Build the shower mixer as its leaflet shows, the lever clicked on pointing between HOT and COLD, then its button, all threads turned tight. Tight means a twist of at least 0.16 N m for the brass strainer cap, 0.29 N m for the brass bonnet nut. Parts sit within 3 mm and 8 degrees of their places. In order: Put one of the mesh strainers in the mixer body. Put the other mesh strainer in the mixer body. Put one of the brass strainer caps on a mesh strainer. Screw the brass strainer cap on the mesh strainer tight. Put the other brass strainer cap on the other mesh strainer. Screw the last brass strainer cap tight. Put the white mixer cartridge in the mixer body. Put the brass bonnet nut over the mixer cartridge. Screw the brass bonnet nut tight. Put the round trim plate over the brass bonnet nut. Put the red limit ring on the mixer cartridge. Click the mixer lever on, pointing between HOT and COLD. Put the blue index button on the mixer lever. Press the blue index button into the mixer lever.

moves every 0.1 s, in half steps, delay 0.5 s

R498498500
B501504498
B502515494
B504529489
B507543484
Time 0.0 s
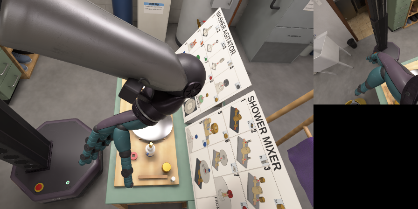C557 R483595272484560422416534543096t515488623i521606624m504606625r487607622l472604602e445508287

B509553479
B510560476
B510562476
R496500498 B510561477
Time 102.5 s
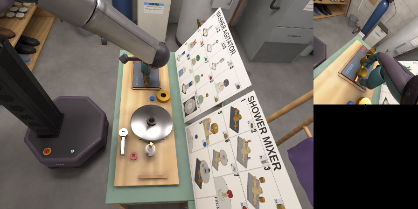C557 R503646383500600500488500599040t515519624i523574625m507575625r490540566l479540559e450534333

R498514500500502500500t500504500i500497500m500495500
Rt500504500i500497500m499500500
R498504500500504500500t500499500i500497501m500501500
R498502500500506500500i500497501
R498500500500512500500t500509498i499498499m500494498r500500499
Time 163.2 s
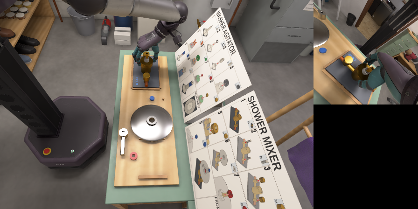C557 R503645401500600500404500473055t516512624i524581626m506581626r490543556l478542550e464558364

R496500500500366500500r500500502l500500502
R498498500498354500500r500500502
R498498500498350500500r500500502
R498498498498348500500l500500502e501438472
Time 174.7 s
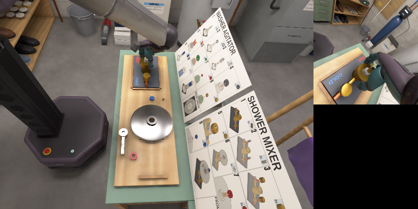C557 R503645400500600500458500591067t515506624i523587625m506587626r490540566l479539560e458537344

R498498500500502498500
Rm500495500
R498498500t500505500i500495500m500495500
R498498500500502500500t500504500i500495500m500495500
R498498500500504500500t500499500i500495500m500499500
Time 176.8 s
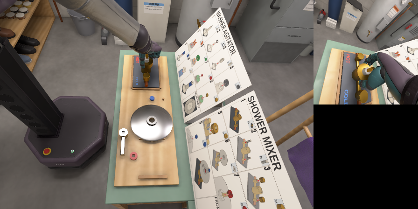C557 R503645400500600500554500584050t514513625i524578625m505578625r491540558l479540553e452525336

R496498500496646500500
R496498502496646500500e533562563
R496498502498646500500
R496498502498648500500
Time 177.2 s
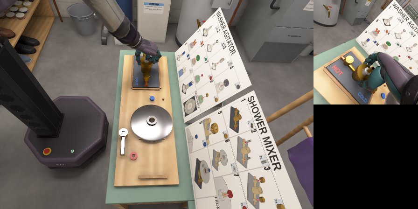C557 R503645400500600501598500521050t514513624i524578625m506577625r490541557l479541551e459520346

R496498502498648500500
R498498502498648500500t506534491r500501500e510576543
R498498504500648500500
R498498504500648500500
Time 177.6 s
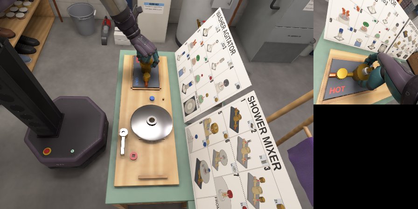C557 R503645400500600501585500447050t514513624i524578625m506578625r490542556l478541551e465526357

R500498502500648502500
R500498502500644502500
R500498502502630500500
R500498500502608500500
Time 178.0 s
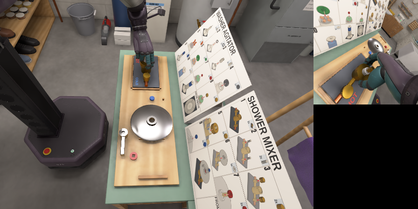C557 R503645400501600500523500403050t514513624i524578625m506578625r490542556l478541551e468537364

R498498500502572500500
Rt511533492m499484496
R500498500500518500500
Rt514533492i496484497
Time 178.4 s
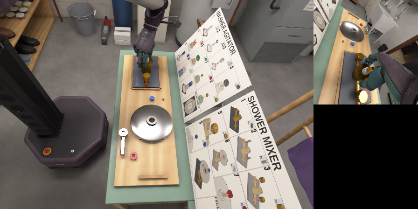C557 R503646400500600500449500414050t514514624i524578625m507578625r490543556l478541551e468547368

hold
Rt516533492m498484496
R500498498500506498500
R500498498500522498500
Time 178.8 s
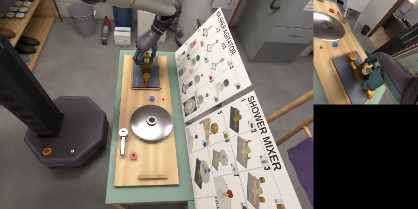C557 R503646401500600500416500446049t509515624i525578625m507579625r490543556l478541551e467552368

R500498498500538498500
R502498498502538500500t517533492i497483497
hold
R501498494
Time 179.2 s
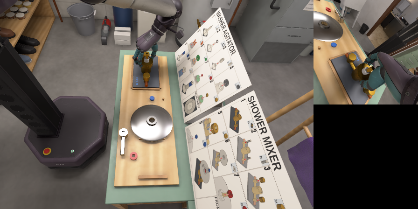C557 R503646401500600500415499447049t509515624i524579625m507579625r490543556l478541551e467552368

hold
hold
Rt516532491i498481496m500488496
Rt513525495i498486498m500491498
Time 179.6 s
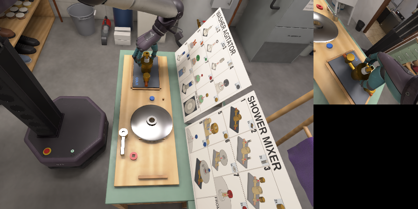C557 R502646401500600500409500458048t510515624i524580625m505577625r490543556l478541551e466553367

Rt505508499i499495499m500497499
R503498490498502498500t500499500i500501500m500501500
R503498490498500498500t500497500i500503500m500503500
R501498492500498498500t501496500i500505500m500504500
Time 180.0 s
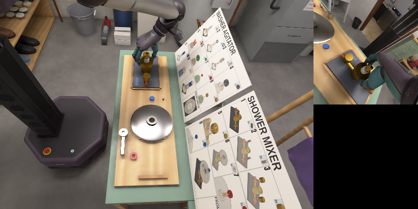C557 R502646402499600501407500463048t512516624i523580625m505576625r490543556l478541551e466554367

R500500496500490500500t503490500i501511500m501510500r500499502l500500503
R498500498500482500500t504491500i501507500m501510500r500498506l500499503
R498500500500470500500t503496500i501501500m501506500r500499504l501498506
R498498500500456500500m500501500l500499503
R498498500500432500500t500502500i500497500m500498500r500500502e505484510
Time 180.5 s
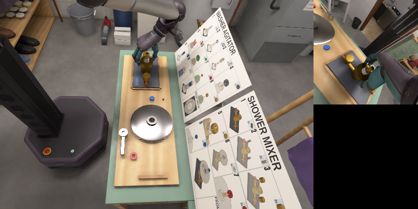C557 R503645401500600500407500463055t511512624i522583625m505580625r490543556l478541551e466554367

R498498498500410500500t500502500l500500502
R498498500500392500500r500500502
R498498500500388500500r500500502
R498498500500396500500r500500502l501500502
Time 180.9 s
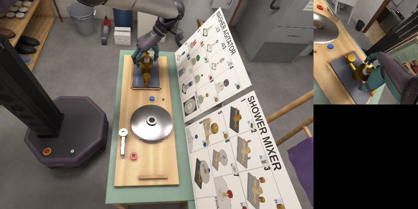C557 R503646400500600500411500454070t515504624i524589625m506589625r490541561l479540555e466553367

R498498498500414500500r500500502
R498498498500442500500
Rr500499501
hold
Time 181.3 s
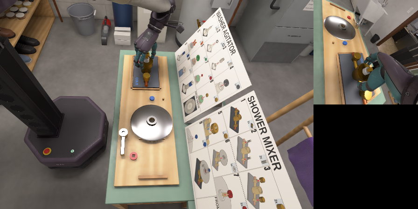C557 R503646400500600500441500419067t515506624i523587625m506587625r490541563l478540558e467550368

Rr500499501
hold
hold
hold
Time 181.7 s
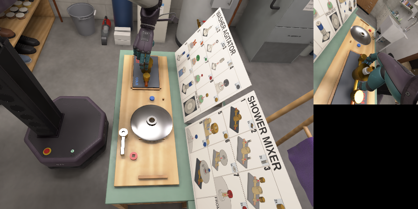C557 R503645400500600500481500402066t515506624i523587625m506587625r490541565l479540559e468543367

Rl500499500
R498498498
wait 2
Rt500506500i500495500m500495500
hold
Rt500506500i500495500m500495500
R498500498500502500500t500505500i500495500m500495500
Rt500500501i500495500m500495500
R498500498500504500500t500499500i501500500m500495500
R498498498500506500500t501507500i500498500m500498500r500500499
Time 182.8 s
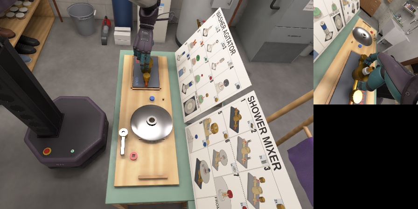C557 R503645400500600500484500401064t515507624i523586625m506586625r490540566l479539559e468542367

R498498500500510500500t502521497i499492499m500493498r500500497l500501498
R498498500500522500500t503532493i498486498m500488496l501500497
R498498498500536500500t503532493i499485498m500486496r500500497l501501497
R498498498500550500500t504533492i498483497m500483495r500500497l501501497
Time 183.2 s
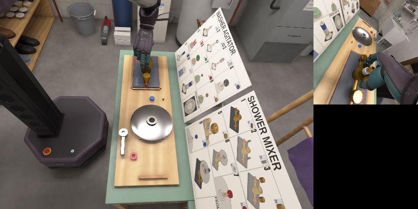C557 R503645400500600500484500401054t515512624i524580625m506580625r490540566l479539559e468543367

R496498498500556500500t506532492i498483497r500500497
R496498498500544500500t509533492r500500497l500500498
R496498500500528500500t513533492r500500497l500500498
hold
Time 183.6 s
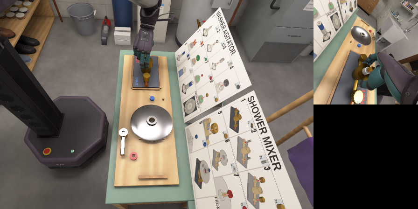C557 R503645400500600500479500402051t514514624i524580625m506580625r490540564l479539558e468543367

Rt516533492m498484496r500501498l500501498
hold
Rt517533492r500501498
R498498498500506500500
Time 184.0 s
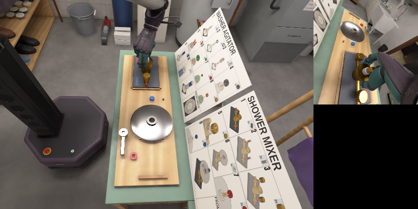C557 R503646400500600500456500410049t507515624i526578625m507579625r490540560l479540554e468546368

R498498498500518500500i495483497r499501499l500501499
R498498498500528500500e496518498
R498498498500528500500
Rt514534491r500502499
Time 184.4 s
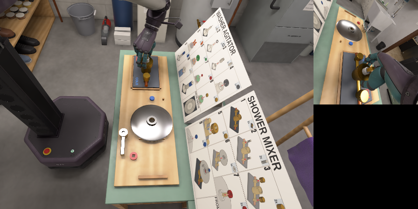C557 R503645400500600500451500413049t510514624i526578625m506579625r490541558l479541552e468547369

hold
hold
hold
Rt511526495i498487498m500489498
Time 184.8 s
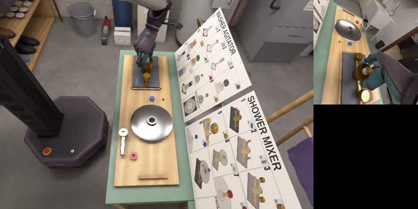C557 R503645400500600500447500415049t512514624i526578625m505579625r490541556l478542551e468547369

Rt504509499i499495499m500496499
Rt500499500i500501500m500501500
Rt500497500i500503500m500503500
R500498498t501495500i500505500m500505500
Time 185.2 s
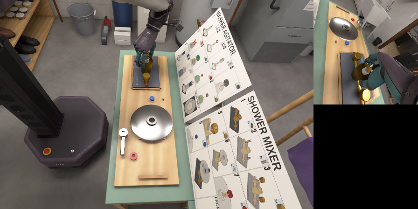C557 R502646401499600500441499419049t512514624i524579625m505578625r490543556l478542551e467549368

Rt503489500i500511500m500512500r500498504l501498502
Rt503491500i500507500m500508500l500499503
Rt502496500i500503500m501504500r500498507l501498506
Rt501501500r500500504l500499504
Rr500500502
R498496498r500500502l500500502
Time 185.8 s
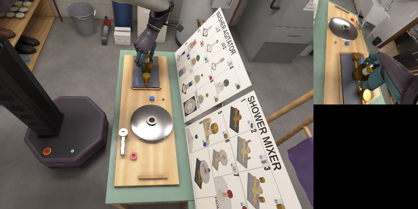C557 R503645400500600500440500420057t512511624i524582625m506582625r490543556l478542551e467549368

R498482498
R499466492500498500500r500500502
R501448468500486500500r500500502l500500501
R503442435500472500500
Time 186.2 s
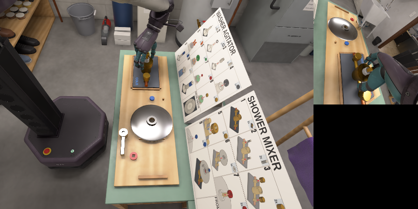C557 R503645400500600500440500420071t514503624i524589625m506589625r490541562l479540556e467549368

R507456397500456502500r500499501l501500501
R511476370498444502500
R511498356496436504500
R513512352496430504500e461462416
